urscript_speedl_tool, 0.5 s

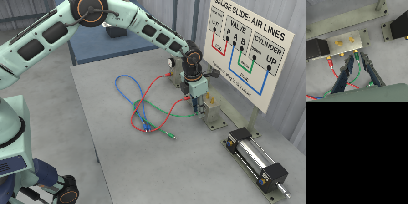R 180 692 780, 22 97 9, 39 0 -92, 28. Base. Camera 760, 0 64 77, 100 0 0

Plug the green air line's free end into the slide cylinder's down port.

speedl(in_tool([-0.034, 0.006, -0.085, -0.09, 0.02, 0.36]), a=5)
rq_move(181)
set_base([0.000, 0.000, 0.000])
